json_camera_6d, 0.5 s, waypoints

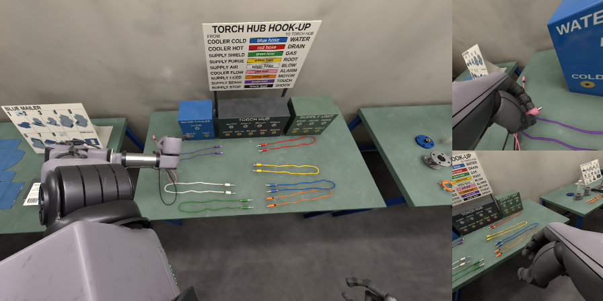R 351 396 466, -58 0 82, 67 -58 47, 22, tips 15 29 124, 22 66 125, 5 66 125, -11 40 66, -27 38 60. L -284 -10 888, 4 41 91, 78 56 -28, 8, tips 15 -34 124, 21 -57 125, 5 -57 125, -12 -43 56, -28 -40 51. Base. Head 58 62. Camera 876, 0 -47 -88
{"right": {"position": [0.351, 0.396, 0.466], "rotation": [-0.473, -0.815, -0.335, 0.666, -0.580, 0.470], "gripper": 0.022, "thumb": [0.015, 0.029, 0.124], "index": [0.022, 0.066, 0.125], "middle": [0.005, 0.066, 0.125], "ring": [-0.011, 0.040, 0.066], "little": [-0.027, 0.038, 0.060]}, "left": {"position": [-0.284, -0.010, 0.888], "rotation": [0.630, -0.718, 0.297, 0.776, 0.563, -0.284], "gripper": 0.008, "thumb": [0.015, -0.034, 0.124], "index": [0.021, -0.057, 0.125], "middle": [0.005, -0.057, 0.125], "ring": [-0.012, -0.043, 0.056], "little": [-0.028, -0.040, 0.051]}, "base": [0.000, 0.000, 0.000], "head": [1.012, 1.083]}

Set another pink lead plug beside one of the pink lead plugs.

{"right": {"position": [0.351, 0.397, 0.466], "rotation": [-0.474, -0.815, -0.333, 0.666, -0.579, 0.470], "gripper": 0.022, "thumb": [0.015, 0.028, 0.124], "index": [0.022, 0.066, 0.125], "middle": [0.005, 0.065, 0.125], "ring": [-0.011, 0.040, 0.065], "little": [-0.027, 0.038, 0.059]}, "left": {"position": [-0.391, -0.069, 0.951], "rotation": [0.316, -0.868, 0.383, 0.949, 0.288, -0.130], "gripper": 0.000, "thumb": [0.017, -0.049, 0.119], "index": [0.020, -0.049, 0.122], "middle": [0.005, -0.050, 0.122], "ring": [-0.012, -0.043, 0.055], "little": [-0.027, -0.039, 0.051]}, "base": [0.000, 0.000, 0.000], "head": [1.011, 1.083]}
